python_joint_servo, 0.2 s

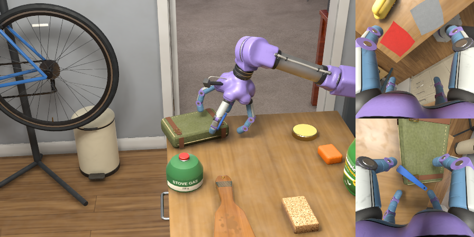R joints 41 24 68 48 -111 146, 748 -534 66, 31 -18 -93, -51 -86 -1, 126, tips 0 -73 179, 73 0 178, 0 72 179, -73 0 179. L joints -4 134 120 -74 78 -89, 444 406 285, 0 0 -100, 0 -100 0, 195, tips 0 110 179, 110 0 179, 0 -110 179, -110 0 179. Camera 1023 828 885, -8 -86 -51, -99 12 -3
right.servo_j([0.718, 0.426, 1.188, 0.841, -1.931, 2.541])
right.gripper.move(0.126)
right.move_thumb(0.000, -0.073, 0.179)
right.move_index(0.073, 0.000, 0.178)
right.move_middle(0.000, 0.072, 0.179)
right.move_ring(-0.073, 0.000, 0.179)
left.servo_j([-0.069, 2.341, 2.086, -1.285, 1.366, -1.560])
left.gripper.move(0.195)
left.move_thumb(0.000, 0.110, 0.179)
left.move_index(0.110, 0.000, 0.179)
left.move_middle(0.000, -0.110, 0.179)
left.move_ring(-0.110, 0.000, 0.179)

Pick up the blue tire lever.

right.servo_j([0.711, 0.425, 1.182, 0.833, -1.912, 2.526])
right.move_middle(0.000, 0.073, 0.178)
right.move_ring(-0.073, 0.000, 0.178)
